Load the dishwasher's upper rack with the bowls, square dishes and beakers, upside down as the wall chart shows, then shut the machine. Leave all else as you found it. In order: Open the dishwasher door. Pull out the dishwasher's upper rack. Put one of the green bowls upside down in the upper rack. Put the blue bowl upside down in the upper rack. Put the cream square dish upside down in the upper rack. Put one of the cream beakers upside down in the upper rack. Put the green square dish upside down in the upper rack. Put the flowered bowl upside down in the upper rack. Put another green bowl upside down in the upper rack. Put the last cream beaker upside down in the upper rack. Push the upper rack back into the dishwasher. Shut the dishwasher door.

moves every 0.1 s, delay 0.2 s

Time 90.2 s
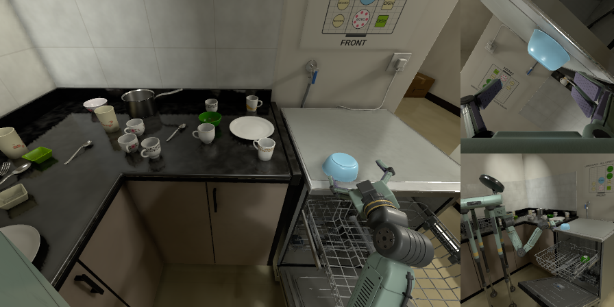C539 R592601356516521596437577493120e554657245 E532539

R499492499480490458500
R499494500480489460500
R499497502480485461500
R500500505480482463500
R500503507479479464500e534454494
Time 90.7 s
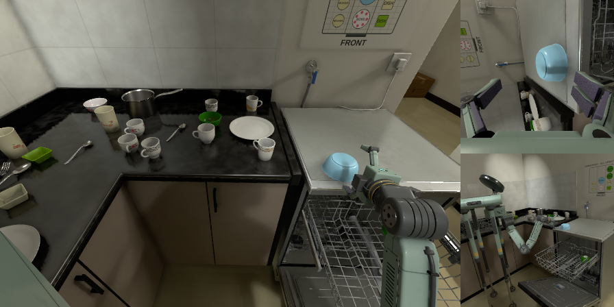C539 R592598356522542588510589455120e575639242 E532539

R500505508478477465500
R501506508478476466500
R501506509478476467500
R501506509480478469500
R500505507482481473500
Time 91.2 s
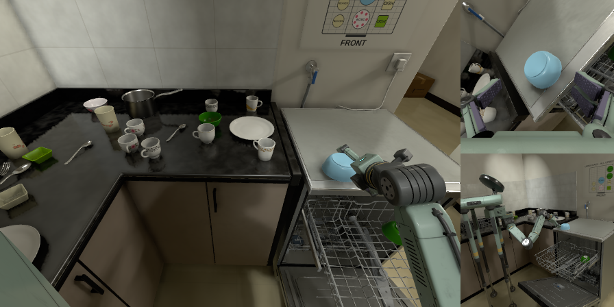C539 R592601360521562576576538448120e591615241 E532539

R500503505487486480500
R500501503492491487500
R500501502496496494500
hold
R500500500500500500500
